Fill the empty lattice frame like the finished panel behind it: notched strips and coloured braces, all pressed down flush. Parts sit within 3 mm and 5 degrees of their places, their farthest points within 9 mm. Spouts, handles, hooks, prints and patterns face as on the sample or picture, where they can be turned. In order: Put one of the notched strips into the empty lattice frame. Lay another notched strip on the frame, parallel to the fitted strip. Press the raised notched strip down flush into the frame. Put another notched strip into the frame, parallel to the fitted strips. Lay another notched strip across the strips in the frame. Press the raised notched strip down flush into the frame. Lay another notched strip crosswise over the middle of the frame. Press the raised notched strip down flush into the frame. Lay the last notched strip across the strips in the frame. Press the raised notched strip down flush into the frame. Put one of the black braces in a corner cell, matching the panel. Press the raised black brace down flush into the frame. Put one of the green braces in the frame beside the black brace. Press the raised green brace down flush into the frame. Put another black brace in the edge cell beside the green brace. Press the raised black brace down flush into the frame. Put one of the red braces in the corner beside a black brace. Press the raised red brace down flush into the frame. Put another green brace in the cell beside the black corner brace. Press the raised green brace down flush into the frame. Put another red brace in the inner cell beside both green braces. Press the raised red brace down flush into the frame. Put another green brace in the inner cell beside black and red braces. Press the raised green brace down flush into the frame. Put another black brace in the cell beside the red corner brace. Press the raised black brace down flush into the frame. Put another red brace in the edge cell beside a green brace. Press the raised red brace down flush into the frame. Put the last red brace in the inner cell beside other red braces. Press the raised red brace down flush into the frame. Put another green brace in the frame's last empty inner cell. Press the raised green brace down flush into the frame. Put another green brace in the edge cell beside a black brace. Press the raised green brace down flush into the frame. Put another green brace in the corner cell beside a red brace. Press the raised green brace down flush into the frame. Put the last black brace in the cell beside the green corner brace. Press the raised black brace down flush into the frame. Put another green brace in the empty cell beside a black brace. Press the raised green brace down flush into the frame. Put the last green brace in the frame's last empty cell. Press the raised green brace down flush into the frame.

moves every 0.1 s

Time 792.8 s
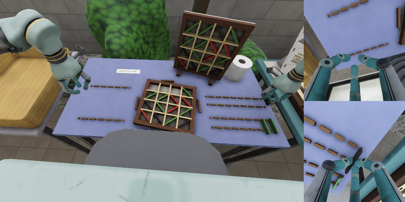C557 R646636345500600500600500495001t500488646i505505644m495505645e633553279 L424606337500600500599500514021t500518647i517491647m484491647e369544293

R451485499500493500500
R437492500500491500500e498489504 Le502500502
R428496501500489500500
R425498503500489500500
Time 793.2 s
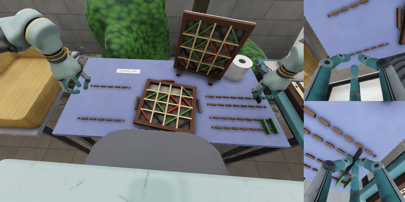C557 R629632345500600500600499504001t500488646i505505644m495505645e633548279 L424606337500600500599500514021t500518647i517491647m484491647e369543293

R425498504500489501500
R425498505500489501500
R426498506500489501500
R427499507500489500500
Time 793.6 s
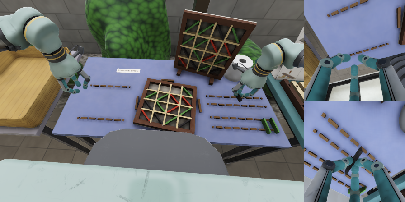C557 R604631347500600500599500516001t500488646i505505644m495505645e629546286 L424605337500600500599500514021t500518647i517491647m484491647e369542293

R427499508500489500500
R428499509500488500500
R428499511500488501500
R429499512500489501500
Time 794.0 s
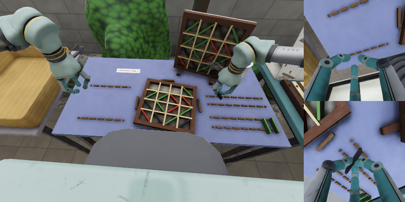C557 R581631350500600500596500529001t500488646i505505644m495505645e620546297 L424605337500600500599500514021t500518647i517491647m484491647e369542293

R430499513500489501500
R431499514500489501500
R431501515500489501500
R432503516500489500500
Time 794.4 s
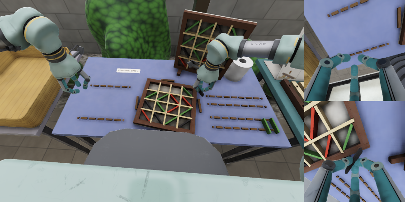C557 R558632355500600500591500541001t500488646i505505644m495505645e606547309 L424605337500600500599500514021t500518647i517491647m484491647e370542293

R434505517500489500500
R439505516501490500500
R452505513501492501500
R467503509501494501500
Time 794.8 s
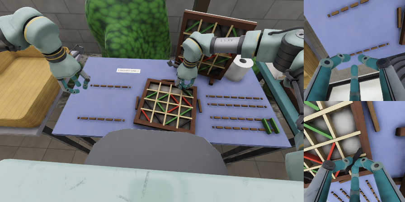C557 R538634361500600500586500551001t500488646i505505644m495505645e589550318 L425605337500600500599500514021t500518647i517491647m484491647e370542292

R483501505
R493500502
hold
R500499499
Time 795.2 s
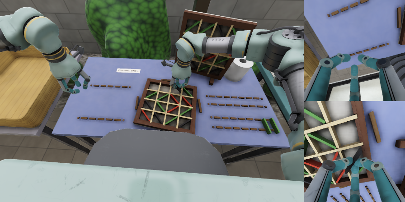C557 R533634362500600500585500553001t500488646i505505644m495505645e585551320 L425605337500600500599500514021t500518647i517491647m484491647e370542293

hold
hold
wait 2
R503499498
hold
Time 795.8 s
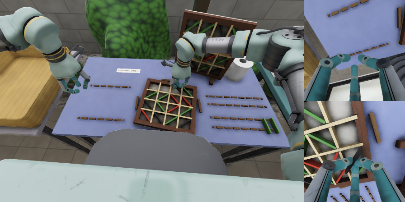C557 R533634362499600500585500553001t500488646i505505644m495505645e585551320 L425605337500600500599500514021t500518647i517491647m484491647e370542293

hold
hold
hold
R501503499499499500500
R501506498
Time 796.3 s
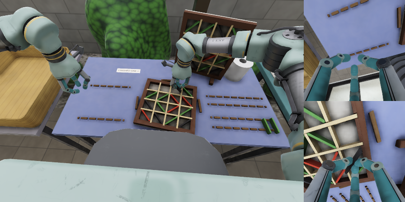C557 R534635362499600500584501554001t500488646i505505644m495505645e585551320 L425605337500600500599500514021t500518647i517491647m484491647e370542293

R501508498
R501508498
R501507499
R501506499
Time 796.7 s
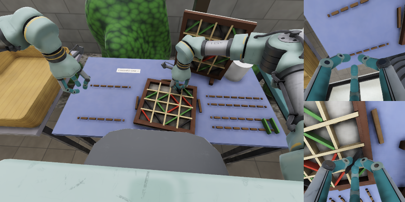C557 R534638362499600499584501554001t500488646i505505644m495505645e585553320 L425605337500600500599500514021t500518647i517491647m484491647e370542292

R501505499
R501505498
R501505498
hold
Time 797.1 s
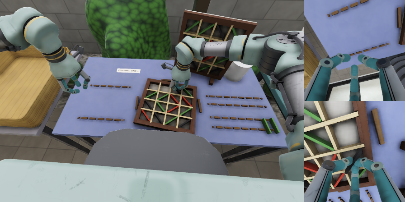C557 R534639362499600499584501554001t500488646i505505644m495505645e585554320 L425605337500600500599500514021t500518647i517491647m484491647e370542293

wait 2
R501501498
R501499498t500521488i479486483m522486482
Rt500507496i492495495m508495495
Rt500499500i501500500m499500500
Rt500498500i502501500m498501500
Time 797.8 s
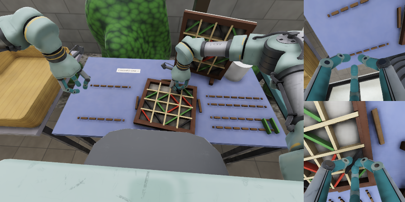C557 R534639362499600499584501554004t500487647i506506645m494506646e584553320 L425605337500600500599500514021t500518647i517491647m484491647e370542293

Rt500497500i502501500m498501500
Rt500496500i503501500m497501500
Rt500493500i509503501m491504500
Rt500496500i511504501m489504500
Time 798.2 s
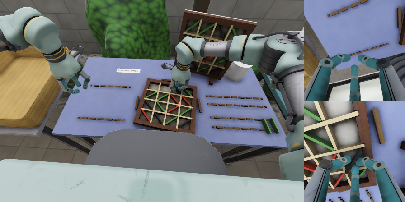C557 R534639362499600499584501554012t500482647i509508645m490508646e584554320 L425605337500600500599500514021t500518647i517491647m484491647e370542292

R501498499i508502501m492502501
Rm497501501
Ri501500501
R502495499
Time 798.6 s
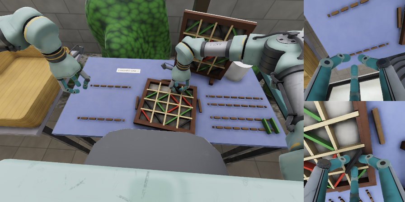C557 R534639362499600499584501554024t500480647i517510646m483510647e584553320 L425605337500600500599500514021t500518647i517491647m484491647e370542292

R502491500
R501488499
R500486499
R498488497
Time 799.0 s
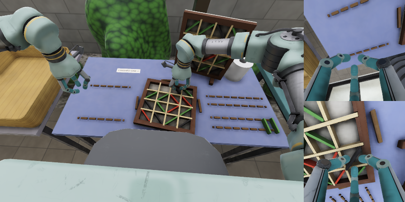C557 R534635362500600499584501554024t500480647i517510647m483510647e585552320 L425605337500600500599500514021t500518647i517491647m484491647e370542292

R496490495500500501500
R494496494499501501500
R493500494
R495506495
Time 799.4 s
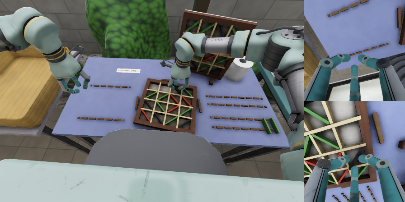C557 R532634361499600498585502553024t500480647i517510647m483510647e585551320 L425605337500600500599500514021t500518647i517491647m484491647e370542293

R497510497
R499512498
R500515498
R501518497m499500501
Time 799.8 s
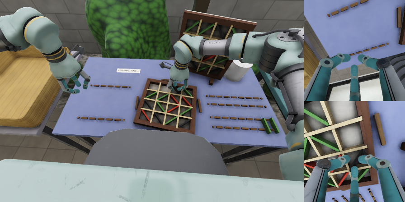C557 R531637361499600499585502553022t500480647i516510646m484510646e584552321 L425605337500600500599500514021t500518647i517491647m484491647e370542293

R501519497
R501516497i502500501
R501513498m497501502
Ri503501502
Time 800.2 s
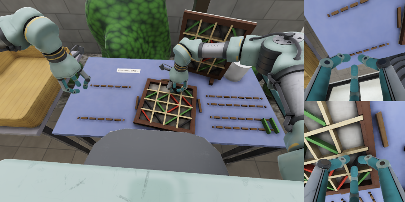C557 R531640361499600499585501553021t500480647i515509645m484509645e583554321 L425605337500600500599500514021t500518647i517491647m484491647e370543293

R501509497i504501502
Rm496502503
Ri505502503m496503503
hold
Ri506502504m495503504
R501506497
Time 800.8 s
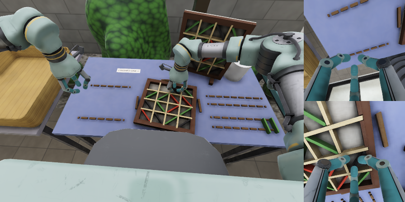C557 R531639362499600499585501553021t500480647i515509645m484509646e583554321 L425605337500600500599500514021t500518647i517491647m484491647e370543294

R501500497i507502504m495504504
R504491496
R507480495499501501500i508502503m494504503
R517474491500503500500t500502500i502500501m499500501
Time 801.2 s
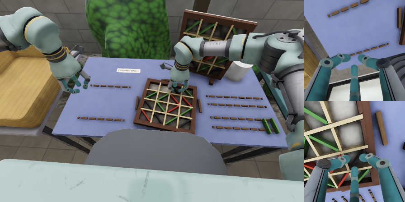C557 R532636360499600498585502553029t500480647i521511649m480512649e584553320 L425605337500600499599500514021t500518647i517491647m484491647e370542292

R529475484500505500500i496499498m503498498
R544484477500507500500i495498498m504497498
R555492473500509500500m503498498
R561497470500510500500
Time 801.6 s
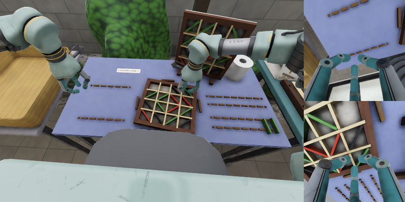C557 R546631354499600499589502546022t500482647i517509647m484510647e597548315 L425605337500600500599500514021t500518647i517491647m484491647e370542293

R564499469500510500500
R564499469500510500500
R564499469500510499500
R563499468500510499500
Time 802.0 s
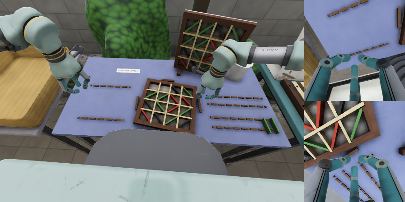C557 R566631344499600499593501536021t500482647i517509647m484509647e614546302 L424605337500600500599500514021t500518647i517491647m484491647e369542293

R563499468500511499500
R563499468500511500500
R564499469500511500500
R564499469500510499500
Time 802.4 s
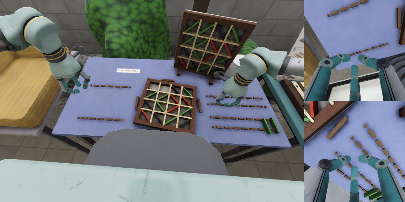C557 R587631334499600500597501524021t500482647i517509647m484509647e629546286 L424605337500600500599500514021t500518647i517491647m484491647e369542293

R564499469500510499500
R563499469500510499500
R563500468500510499500
R563502468500510499500e518501451
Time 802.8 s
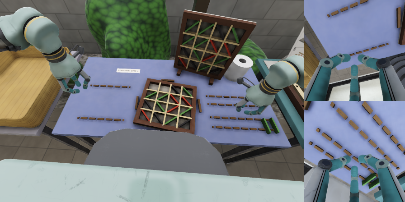C557 R607632324500600500599501513021t500482647i517509647m484509647e638547268 L424605337500600500599500514021t500518647i517491647m484491647e369542293

R563505469500510499500
R562508470500510499500
R559511470500510500500
R551511474499509500500
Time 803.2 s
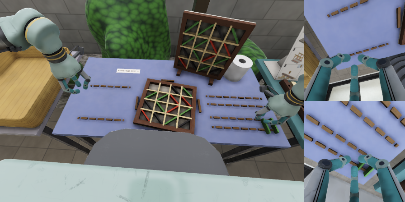C557 R628635314500600500600500501021t500482647i517509647m484509647e643549253 L424606337500600500599500514021t500518647i517491647m484491647e369543293

R539509480500507500500
R525506488500504499500
hold
R504500497
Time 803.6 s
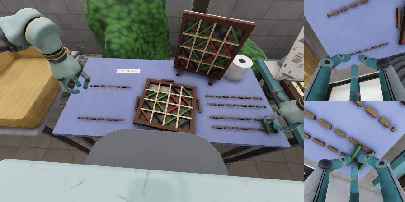C557 R636638311500600500600500496021t500482647i517509647m484509647e644550246 L424606337500600500599500514021t500518647i517491647m484491647e369543293

hold
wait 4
R498498500
hold
hold
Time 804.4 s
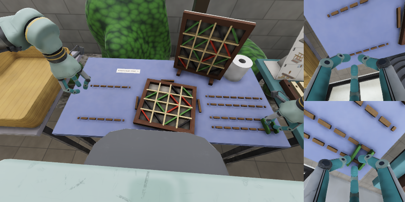C557 R636638310500600500600500496021t500482647i517509647m484509647e644550246 L424606337500600500599500514021t500518647i517491647m484491647e369543293

hold
hold
R499504499
R499509499500501500500
R499514499
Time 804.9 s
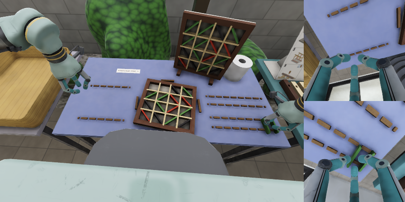C557 R636639311500600499600500496021t500482647i517509647m484509647e644551247 L424606337500600500599500514021t500518647i517491647m484491647e369543293

R499515499
R500513498
R499510498
hold
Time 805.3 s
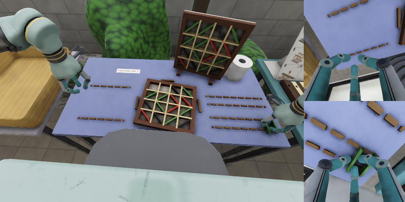C557 R636644310500600499600500495021t500482647i517509647m484509647e644551249 L424606337500600500599500514021t500518647i517491647m484491647e369543293

R499502499
hold
Rt500504500i495498500m504498500
Rt500505500i495497500m504497500
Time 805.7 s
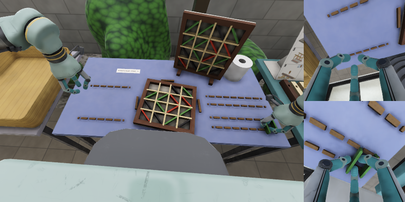C557 R636645310500600499600500495017t500484647i515508647m485509647e644552249 L424606337500600500599500514021t500518647i517491647m484491647e369543293

Rt500505500i495497500m504497500
Rt500505500i495497499m504497500
Rt500500499i499499500m505497500
Rt500500499i499499499
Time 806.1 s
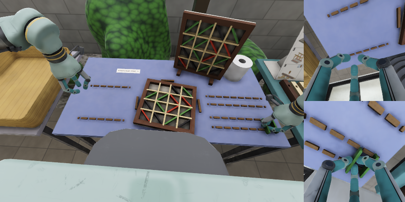C557 R636644310500600499600500495011t500486647i511507647m489507647e644552249 L424606337500600500599500514021t500518647i517491647m484491647e369543293

Rm506497499
Rt500508497i492495496m506496496
Rt500518491i480488487m517489487
Rt500527484i471482476m526483476
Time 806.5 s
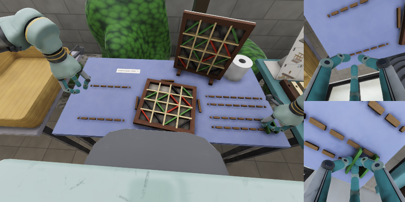C557 R636645310500600499600500495003t500487646i506505645m495505645e643552249 L424606337500600500599500514021t500518647i517491647m484491647e369543293

Rt500527483i472482475m528482474
Rm527482475
hold
hold
R500492500
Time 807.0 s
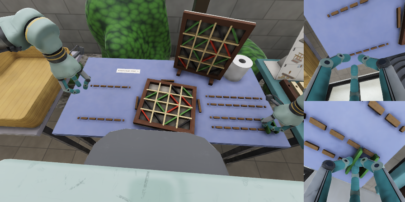C557 R636645310500600499600500495002t500488646i505506644m495506645e644552249 L424606337500600500599500514021t500518647i517491647m484491647e369543293

R499485500
R498474500
R495468501
R486469505500503500500
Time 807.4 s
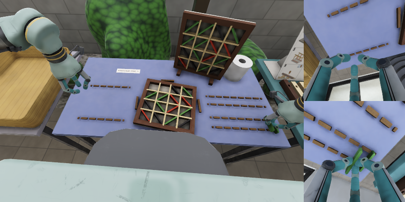C557 R635637311500600500600500495002t500488646i505506644m495506645e644551247 L424606337500600500599500514021t500518647i517491647m484491647e369543293

R474476511500506500500
R457485519500510500500
R444492525500513500500e491494541
R436497528500515500500e488493550 Le501505502
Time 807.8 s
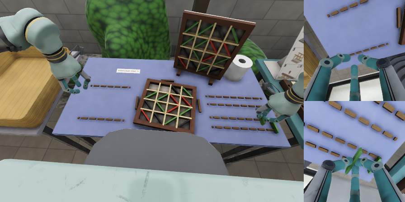C557 R622632317500600500599500484002t500488646i505506644m495506645e643549253 L424606337500600500599500514021t500518647i517491647m484491647e369543293

R433498529500516501500e484495556
R432499529500516501500e480497558
R432498529500516501500
R432499529501516501500
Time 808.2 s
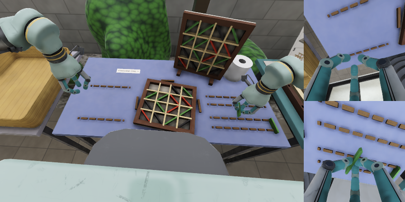C557 R600632327500600499594500467002t500488646i505505644m495506645e637548270 L424606337500600500599500514021t500518647i517491647m484491647e369544293

R432499529501516501500
R432499529501516501500
R432499529500516500500
R433499529500516500500
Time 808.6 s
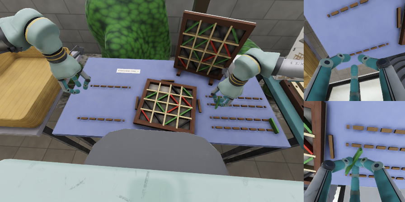C557 R578633337499600500587500451002t500488646i505505644m495506645e627549288 L424606337500600500599500514021t500518647i517491647m484491647e369544293

R433498530501516500500
R433498529501516501500
R433498529501516501500
R433499529501516501500
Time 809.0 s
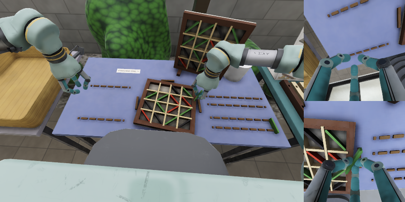C557 R556632347499600500577501436002t500488646i505505644m495506645e612552304 L424606337500600500599500514021t500518647i517491647m484491647e370544293

R433500529501516500500
R433501529501516500500
R433503529501516500500
R436505528500515501500
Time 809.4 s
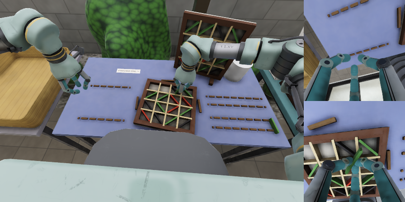C557 R534633357500600501564501423002t500488646i505505644m495506645e593555316 L425606337500600500599500514021t500518647i517491647m484491647e370544293

R440506526501514501500
R452505520501511501500
R466503514501508500500
R482501507501505500500
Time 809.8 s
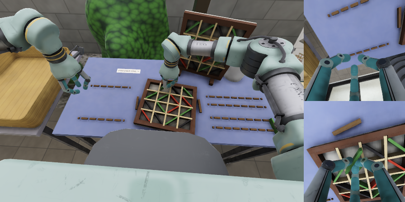C557 R519635364499600501554501416002t500488646i505505644m495505645e576558322 L425606337500600500599500514021t500518647i517491647m484491647e370544292

hold
R499499500
hold
hold
hold
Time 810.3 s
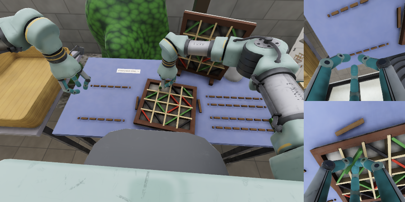C557 R517635365499600502552502415002t500488646i505505644m495506645e573559323 L425606337500600500599500514021t500518647i517491647m484491647e370544293

hold
hold
R503499498
hold
hold
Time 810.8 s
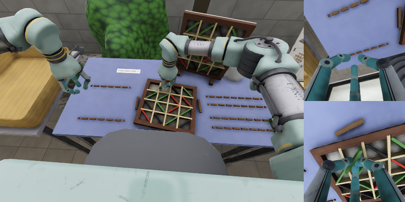C557 R518636364499600502552502415002t500488646i505505644m495506645e574559323 L425606337500600500599500514021t500518647i517491647m484491647e370544293

hold
hold
R501502499
R502505499501500501500
R502507498
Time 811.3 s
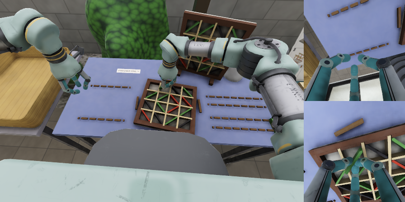C557 R518637364499600502552502415002t500488646i505505644m495506645e574559323 L425606337500600500599500514021t500518647i517491647m484491647e370544293

R502506498
R501505499
R501505499
R501506499
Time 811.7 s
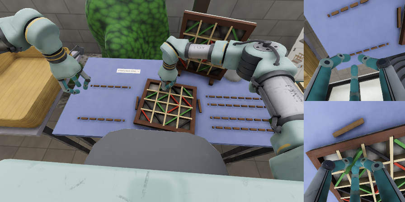C557 R518639364498600502552503415002t500488646i505506644m495506645e574561322 L425606337500600500599500514021t500518647i517491647m484491647e370544293

R501505498
R501504498
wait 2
R500501499
R500499499t500520489i479486483m521486483
